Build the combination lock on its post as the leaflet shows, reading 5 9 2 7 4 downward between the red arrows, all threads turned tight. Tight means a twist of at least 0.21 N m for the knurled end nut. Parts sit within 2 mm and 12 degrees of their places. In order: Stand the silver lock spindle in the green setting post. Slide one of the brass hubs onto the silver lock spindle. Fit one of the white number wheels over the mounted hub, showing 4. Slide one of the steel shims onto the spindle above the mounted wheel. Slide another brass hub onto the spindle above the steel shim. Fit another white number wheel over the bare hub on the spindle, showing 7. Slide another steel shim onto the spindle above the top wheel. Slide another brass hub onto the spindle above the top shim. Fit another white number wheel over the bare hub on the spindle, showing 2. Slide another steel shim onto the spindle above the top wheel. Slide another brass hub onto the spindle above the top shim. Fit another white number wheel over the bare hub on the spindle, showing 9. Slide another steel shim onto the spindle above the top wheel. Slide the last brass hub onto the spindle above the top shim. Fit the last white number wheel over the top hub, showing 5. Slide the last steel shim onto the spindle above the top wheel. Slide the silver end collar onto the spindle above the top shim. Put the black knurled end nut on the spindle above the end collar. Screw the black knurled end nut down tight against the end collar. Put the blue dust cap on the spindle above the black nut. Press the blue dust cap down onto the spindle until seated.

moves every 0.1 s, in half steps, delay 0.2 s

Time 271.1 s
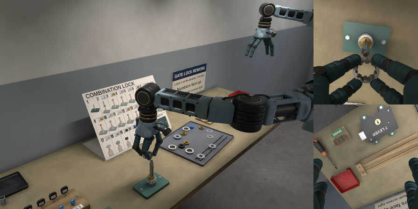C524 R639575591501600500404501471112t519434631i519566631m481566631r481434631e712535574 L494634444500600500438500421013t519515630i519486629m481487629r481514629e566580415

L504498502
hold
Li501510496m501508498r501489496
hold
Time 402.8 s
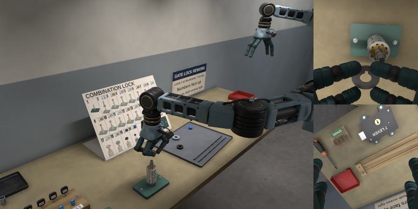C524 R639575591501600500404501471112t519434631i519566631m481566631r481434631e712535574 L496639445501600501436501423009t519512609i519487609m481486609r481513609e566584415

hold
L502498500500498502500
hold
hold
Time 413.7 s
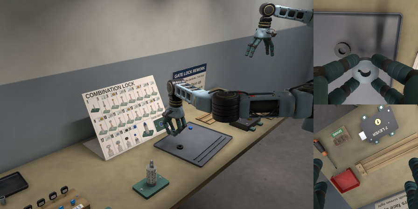C524 R639575591501600500404501471112t519434631i519566631m481566631r481434631e712535574 L522649510500600501421499561014t519515629i519484630m481484630r481516630e560588440

L452446345498484498500
L452446345498486500500
L452448347498486500500
L452454347498486500500
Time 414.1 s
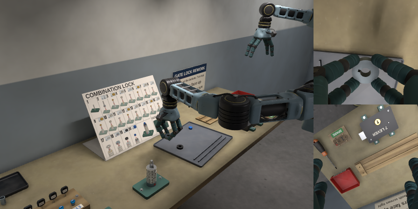C524 R639575591501600500404501471112t519434631i519566631m481566631r481434631e712535574 L513641486500600501416500554014t519515629i519484630m481484630r481516630e563585424

L452464349498486500500
L457478361500488500500
L462490378498490500500
L472498408498492500500
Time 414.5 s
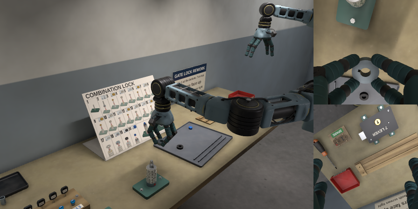C524 R639575591501600500404501471112t519434631i519566631m481566631r481434631e712535574 L504634459500600501412500547014t519515629i519484630m481484630r481516630e567584414

L482500437
L492500462
hold
hold
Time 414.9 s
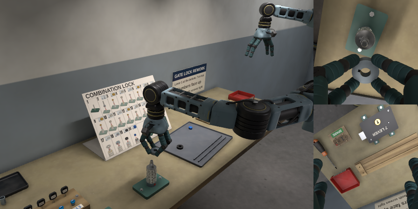C524 R639575591501600500404501471112t519434631i519566631m481566631r481434631e712535574 L501634447501600500410501544014t519515629i519484630m481484630r481516630e568583411

hold
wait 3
L504496502
hold
hold
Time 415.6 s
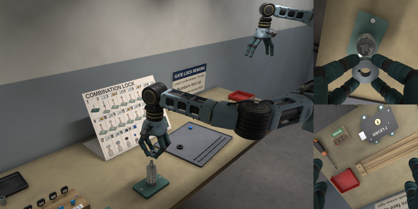C524 R639575591501600500404501471112t519434631i519566631m481566631r481434631e712535574 L500634445501600500410501544014t519515629i519484630m481484630r481516630e568583411

L502498502
hold
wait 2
L495504482502502500500t499493498i501514495m501514495r501485494
L488512467502504500500
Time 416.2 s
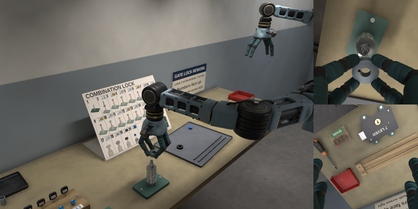C524 R639575591501600500404501471112t519434631i519566631m481566631r481434631e712535574 L500634446501600500410501544014t519515629i519484630m481484630r481516630e568583411

L488516467
L493516478
L499516490500502502500
L502518498
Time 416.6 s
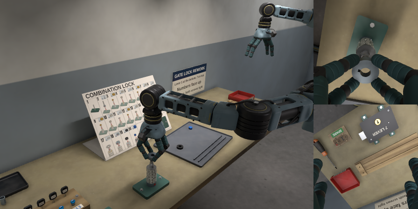C524 R639575591501600500404501471112t519434631i519566631m481566631r481434631e712535574 L498636442501600501411500545014t519515630i519484630m481483630r481516630e568584411

L504524500
L504530500
L504530500
L504528500
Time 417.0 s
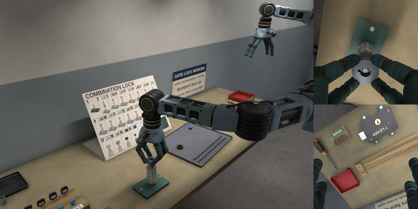C524 R639575591501600500404501471112t519434631i519566631m481566631r481434631e712535574 L498640441500600501411500546014t519515630i519484630m481484630r481516630e568584410

hold
hold
hold
hold
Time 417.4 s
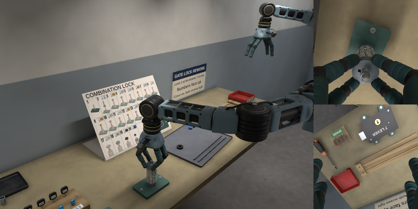C524 R639575591501600500404501471112t519434631i519566631m481566631r481434631e712535574 L498644441500600501411500546014t519515630i519484630m481484630r481516630e569585410

L502500500t500499499i500505498m501504498r500495498
L502500500500498500500t500503501i500496501m500495501r500504501
Lt500506501i500494501m500493501r500506501
L502494500500500500500t500507501i500492501m500491501r500508501
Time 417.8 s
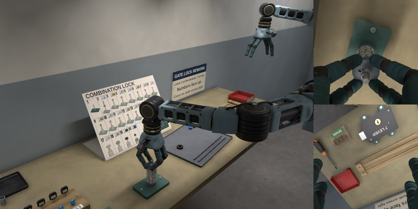C524 R639575591501600500404501471112t519434631i519566631m481566631r481434631e712535574 L498644441500600501411500546009t519513629i519488629m481488629r481512629e568585410

L502474500t500512501i500487501m500487501r500513501
L504450504500500500500t500511501i500488501m500489501r500513501
L513428521500490500500i500492501m500493501r500508501
L523422547500478500500
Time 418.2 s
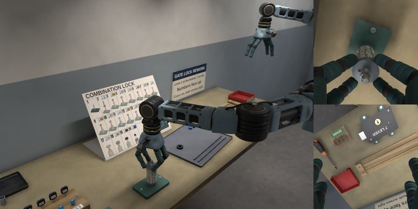C524 R639575591501600500404501471112t519434631i519566631m481566631r481434631e712535574 L498642441500600501411500546034t519525630i519475630m481475630r481525630e568585410

L539442582500462500500
Re498500500 L551474613500448500500e489492521
L559510630500440500500
L561536638500438500500
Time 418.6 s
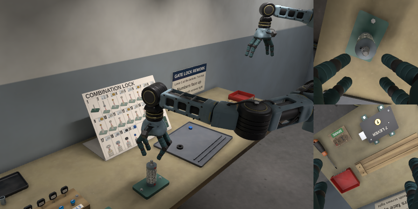C524 R639575591501600500404501471112t519434631i519566631m481566631r481434631e712535574 L501632449500600501406500533040t519528631i519472631m481472631r481528631e568583411

L563554636500438498500
L565562636502438498500
L563566636502438498500
L563566636502438500500
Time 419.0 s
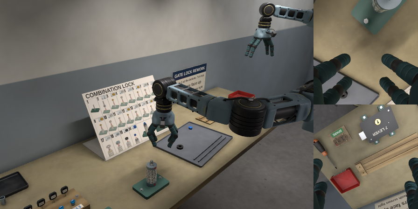C524 R639575591501600500404501471112t519434631i519566631m481566631r481434631e712535574 L510638471500600500400500500040t519528631i519472631m481472631r481528631e565584418

L563566634500440500500
L561562630500442500500e483520585
L556558617502450500500
L546550597502460500500
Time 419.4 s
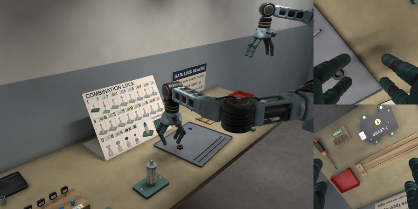C524 R639575591501600501404501471112t519434631i519566631m481566631r481434631e712535574 L520649492500600499406500467040t519528631i519472631m481472631r481528631e561588430

L535538572502472500500
L525526548
L514516527502492500500
hold
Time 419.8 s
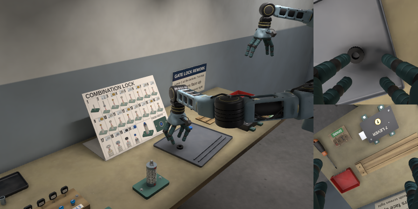C524 R639575591501600500404501471112t519434631i519566631m481566631r481434631e712535574 L527657508500600500415500448040t519528631i519472631m481472631r481528631e560591440

hold
hold
hold
L504514500
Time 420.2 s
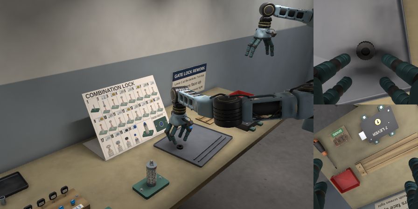C524 R639575591501600500404501471112t519434631i519566631m481566631r481434631e712535574 L528658510500600500416501446040t519528631i519472631m481472631r481528631e560591442

L504528498
L504538498
L502536498
L502524498
hold
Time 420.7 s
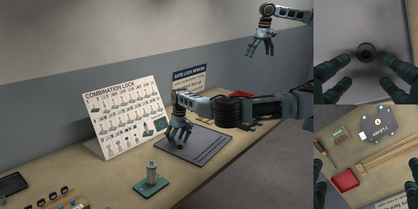C524 R639575591501600500404501471112t519434631i519566631m481566631r481434631e712535574 L528663510501600500416501446040t519528631i519472631m481472631r481528631e561593442

hold
hold
hold
hold
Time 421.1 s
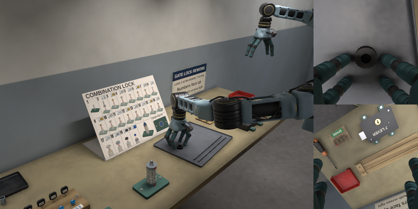C524 R639575591501600500404501471112t519434631i519566631m481566631r481434631e712535574 L528665510500600500416501446040t519528631i519472631m481472631r481528631e561594442

L502502498
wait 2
Lt500496500i500505500m500504500r500496500
hold
Lm500504500r500496500
Lt500496500i500505500m500504500r500496500
Lt500496500m500504500r500496500
Lt500496500i500506499m500504500r500496500
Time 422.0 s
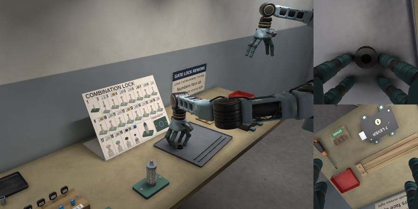C524 R639575591501600500404501471112t519434631i519566631m481566631r481434631e712535574 L528665510501600500416501446036t519525631i519473631m481477631r481524631e561594442

Lt500495500
Lt500496500
Lt500499500i500502500m500501500r500499500
Lt500496498i500507498m500507498r500493498
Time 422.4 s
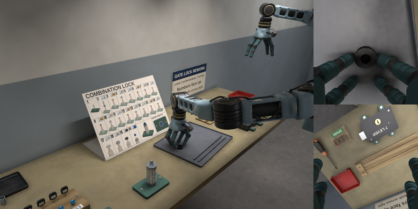C524 R639575591501600500404501471112t519434631i519566631m481566631r481434631e712535574 L528665510500600500416500446028t519522631i519477631m481480631r481520631e561594442

Lt500492497i500513496m500512496r500488496
Lt500491497i500514495m500513495r500487495
Lt500491498i500514496m500509497r500491497
hold
Lt500491498i500514496
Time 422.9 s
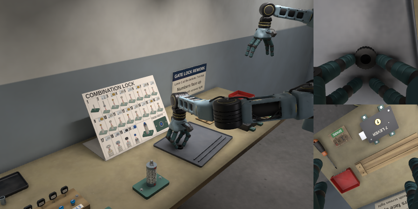C524 R639575591501600500404501471112t519434631i519566631m481566631r481434631e712535574 L528665510500600500416501446025t519520630i519479630m481492627r481509627e561594442

hold
hold
L502478496500498500500t500492498i500512496m500500501r500500501
L497454490500494500500i500512497m500499501r500501501
L486430467500476500500t500495499i500509498m500497502r500503502
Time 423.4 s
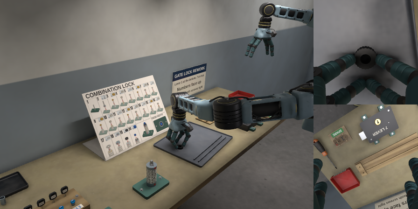C524 R639575591501600500404501471112t519434631i519566631m481566631r481434631e712535574 L528664510500600500416500446025t519520630i519479630m481493627r481508627e561594442

L472418438500456500500i500508498m500496501r500504501
L456422405500434500500t500497499i500507498m500496501r500504501
L444432379500418500500i500506498m500496501r500504501
L437442366500408500500
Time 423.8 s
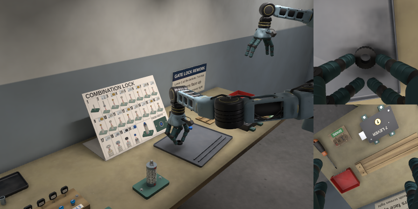C524 R639575591501600500404501471112t519434631i519566631m481566631r481434631e712535574 L524653502500600501428500430026t519520631i519478631m481489628r481511628e561589435

L435444360498404500500t500495499i500509498m500501500r500499500
L435446360498402500500t500492498i500513496m500506498r500495498
L435446360498402500500t500491497i500515495m500507497r500493497
L435446360498402500500i500514496r500494498
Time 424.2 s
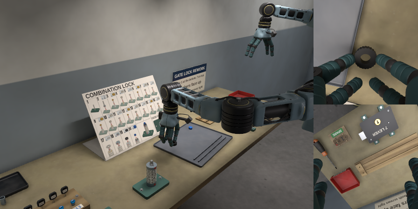C524 R639575591501600500404501471112t519434631i519566631m481566631r481434631e712535574 L513644481500600501472501404025t519520631i519479631m481489629r481511629e563586422

L435448360500402500500t500492498i500512497m500501500r500499500
L435454360500406500500t500494499i500511497m500498501r500502501
L437466362500414500500t500495499i500510497m500497501r500503501
L442480374498428500500t500496500i500508498m500496502r500504502
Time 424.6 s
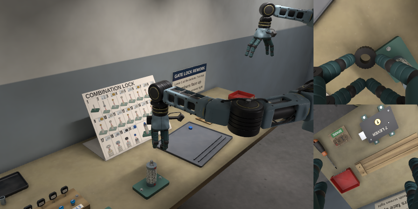C524 R639575591501600500404501471112t519434631i519566631m481566631r481434631e712535574 L501635456500600501531501405025t519520631i519478631m481492628r481508628e566584415

L451492389498442500500t500497499i500506498m500495502r500505502
L464498416498460502500i500505499m500495502r500505502
L476500443498474502500t500498499i500504499m500496501r500504501
L488500469498486502500t500498500m500496501r500503501
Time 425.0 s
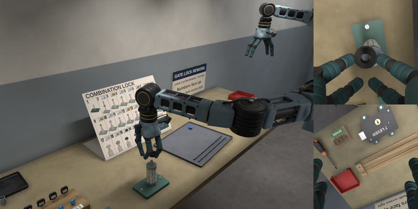C524 R639575591501600500404501471112t519434631i519566631m481566631r481434631e712535574 L493634440501600501558500418026t519521631i519478631m481488629r481513629e566583415

Lt500497499i500506498m500499500r500501500
Lt500494499i500509498m500503499r500497499
Lm500504499
Lm500504499r500496499
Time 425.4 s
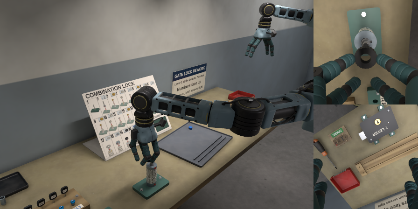C524 R639575591501600500404501471112t519434631i519566631m481566631r481434631e712535574 L492634436500600500563500422026t519521631i519479631m481486630r481514630e566584416

Lt500495499i500508498m500501500r500499500
Lt500497499i500506498m500498500r500502500
Li500505498m500497501r500503501
Lt500498499i500504499m500496501r500504501
L504496502
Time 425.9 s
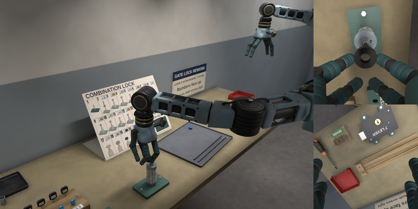C524 R639575591501600500404501471112t519434631i519566631m481566631r481434631e712535574 L492634436500600500563500422026t519520631i519478631m481487629r481514630e566584416

Lt500498500i500504499
Lt500496499i500507498m500501500r500499500
Lt500494499i500510498m500504499r500496499
Li500509498
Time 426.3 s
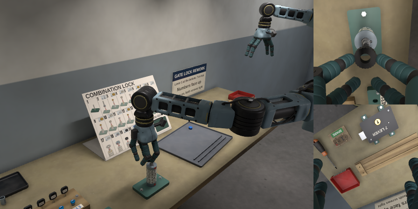C524 R639575591501600500404501471112t519434631i519566631m481566631r481434631e712535574 L492634436500600500563500422026t519521631i519478631m481485630r481515630e566583416

Lt500495499i500508498m500502499r500498499
Lt500497499i500506498m500499500r500501500
L508500503t500498499i500505499m500497501r500503501
L519504511504500502500i500504499
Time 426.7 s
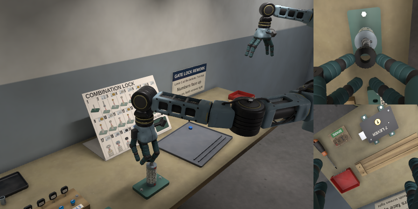C524 R639575591501600500404501471112t519434631i519566631m481566631r481434631e712535574 L492634436500600500563500422026t519520631i519478631m481488629r481512629e566583416

L523510513506500504500m500497501r500503501
L519512509i500503499
L512514503i500504498m500499500r500501500
L506518502t500496499i500506498m500501499r500499499
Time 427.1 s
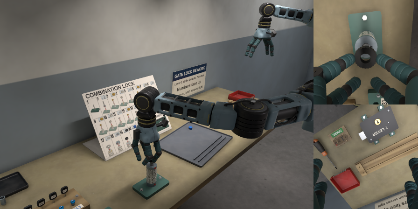C524 R639575591501600500404501471112t519434631i519566631m481566631r481434631e712535574 L494636438499600502562503422026t519521631i519478631m481485630r481516630e568584412

L504520502t500495499i500508498m500503499r500497499
L502518502t500494498i500510497m500505498r500495498
Lt500493498i500511497m500506498r500495498
L504504500t500494498i500510497m500503499r500497499
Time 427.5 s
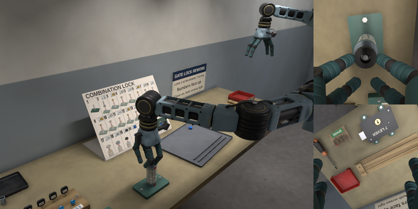C524 R639575591501600500404501471112t519434631i519566631m481566631r481434631e712535574 L494639438499600503563503422025t519520631i519478631m481488629r481513629e568584411

Lt500495499i500509498m500501500r500499500
Lt500496499i500508498m500498501r500501501
L502498500t500497499i500507498m500497501r500503501
Li500505499m500496502r500503502
Lt500498500r500504502
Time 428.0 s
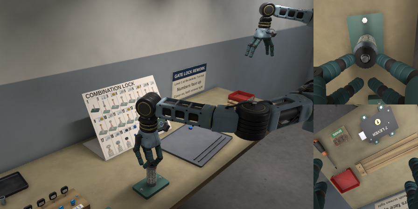C524 R639575591501600500404501471112t519434631i519566631m481566631r481434631e712535574 L494640438498600503563503422025t519520631i519479631m481489629r481511629e568584411

L500498504500524500500t500497500m500498501r500502501
L497498510500570500500
L495498516500612500500i500504499m500499500r500501500
L495498522500640500500t500497499m500498500e484498531
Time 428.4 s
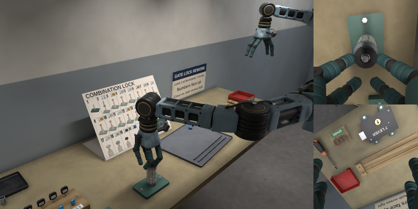C524 R639575591501600500404501471112t519434631i519566631m481566631r481434631e712535574 L494640438499600503558503418026t519521631i519478631m481486630r481515630e567585412

L500498524500650500500t500498499i500503499r500502500e486496529
L506498526500654500500
L510498523500654502500
L516498523500656502500t500497499i500506498m500502499r500498499
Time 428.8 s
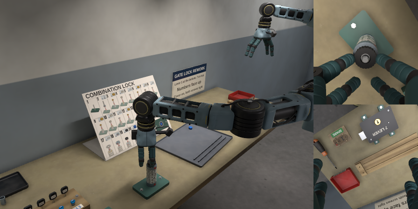C524 R639575591501600500404501471112t519434631i519566631m481566631r481434631e712535574 L493640441502600503488503401027t519521631i519478631m481484630r481516630e565584417

L519498519500656502500t500495499i500509498m500505499r500495499
L523498515500656500500t500493498i500511497m500506498r500494498
L525498510500654500500m500506498r500494498
L528498506500654500500t500495499i500509498m500502500r500498500
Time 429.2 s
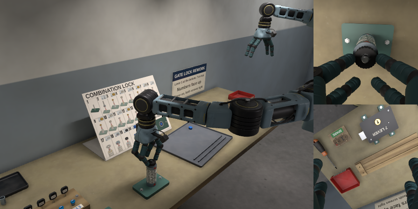C524 R639575591501600500404501471112t519434631i519566631m481566631r481434631e712535574 L495640445503600501417503444026t519520631i519479631m481487629r481514630e565584416

L528500500500656500500t500496499i500507498m500498501r500502501
L528500494500656500500t500497499i500505498m500496501r500504501
L525500488500656500500i500504499m500496501r500504501
L523498484500656500500t499498499m500496501r500504501
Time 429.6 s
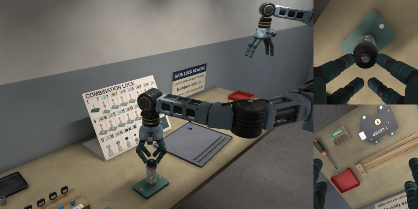C524 R639575591501600500404501471112t519434631i519566631m481566631r481434631e712535574 L499640446503600499403503525025t519520631i519479631m481489629r481511629e567584413

L519498481500656500500
L517498477500656500500t500496499i500507498m500501499r500499499
L510498475500656500500t500493498i500511497m500506498r500494498
L504498474500656500500t500491498i500513496m500508497r500492497
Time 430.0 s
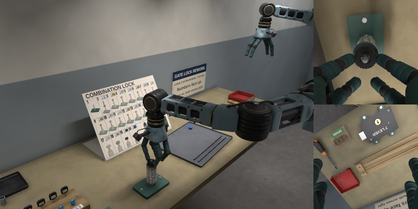C524 R639575591501600500404501471112t519434631i519566631m481566631r481434631e712535574 L502640443501600497456503590026t518521631i519478631m481485630r481515630e570584408

L500498476500654500500i500513496m500507497r500492497
L494500476500654500500t500492498i500512497m500503499r500497499
L489500479500656500500t500494499i500509498m500498501r500502501
L485500481500656500500t500496499i500507498m500496502r500505502
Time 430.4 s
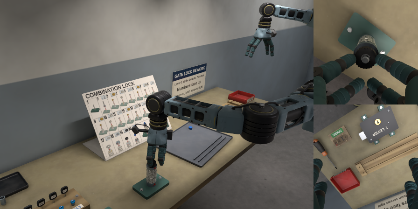C524 R639575591501600500404501471112t519434631i519566631m481566631r481434631e712535574 L502640439498600497538503592024t519520631i519479631m481492627r481508627e572584405

L481500485500656500500i500506498m500495502r500506502
L479500489500656500500t500497499i500504499m500495502r500505502
L482500495500630500500m500496501r500504501
L490498497500584500500t500498499i500503499m500496501r500503501
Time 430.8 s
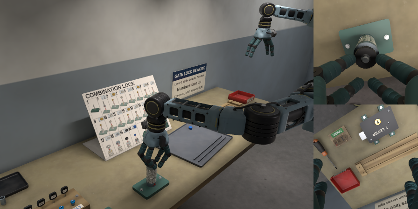C524 R639575591501600500404501471112t519434631i519566631m481566631r481434631e712535574 L500640437497600500595503532025t519521631i519479631m481489629r481512629e571584406

hold
Lt500495499i500506499m500501500r500499500
L502498500498506502500t500493498i500511497m500506498r500494498
Lt500491498i500514496m500509497r500491497
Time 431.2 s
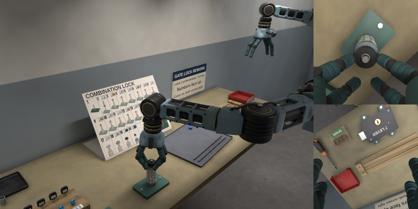C524 R639575591501600500404501471112t519434631i519566631m481566631r481434631e712535574 L497640436498600502599503486026t519521631i519478631m481485630r481515630e570584407

Lt500492498i500512497m500507498r500494498
L502500500500500500500t499494499i500509498m500501500r500499500
Lt499496499i500507498m500496501r500504501
Li500506499m500495502r500505502
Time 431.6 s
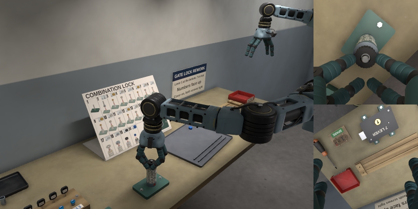C524 R639575591501600500404501471112t519434631i519566631m481566631r481434631e712535574 L497640436497600501599503484025t519520631i519479631m481492628r481508628e570584407

Lt500497499i500505499m500495502r500505502
Lt500498499i500502499m500499500r500501500
Lt500499500i500501500m500503499r500497499
L508498499500472500500t500502500i500498500m500501499r500499499
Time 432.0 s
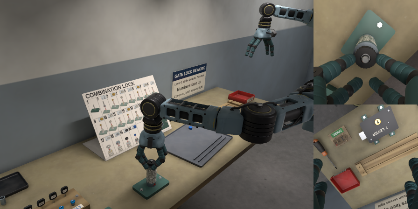C524 R639575591501600500404501471112t519434631i519566631m481566631r481434631e712535574 L497640436497600501599503485026t519521631i519479631m481487630r481513630e570584407

L516498501500426500500t500504500i500496500m500498499r500502499
L522498503500382500500t500506500i500493500m500490501r500510501
L524498506500356500500t500504500i500495500m500488502r500511502
L525498512500346500500t500501500i500499500m500490502r500510502
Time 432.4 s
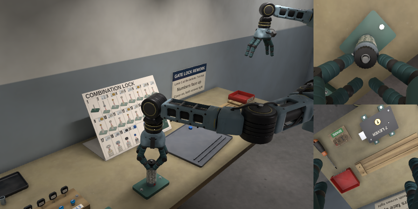C524 R639575591501600500404501471112t519434631i519566631m481566631r481434631e712535574 L499640436497600500597503525036t519526631i519474631m481484629r481516629e571584406

L523498519500342500500m500493501r500507501
L517498521502340500500i500502500m500496501
L512498523502340500500
L508498526502340500500
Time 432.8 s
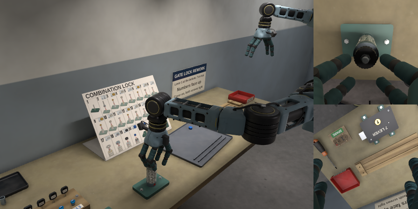C524 R639575591501600500404501471112t519434631i519566631m481566631r481434631e712535574 L502640439498600498544503590036t519526631i519474631m481476631r481525631e572584405

L502498526502340500500m500499500
L498500524500340500500
L491500523500340500500
L487500521500340500500
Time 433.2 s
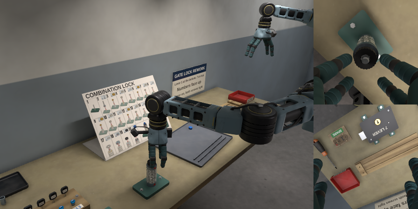C524 R639575591501600500404501471112t519434631i519566631m481566631r481434631e712535574 L502640443500600498469502595036t519526631i519474631m481475631r481525631e570585408

L483498517502340500500e484502527
L481498511500340502500
L478498505500340502500
L478498499500340502500
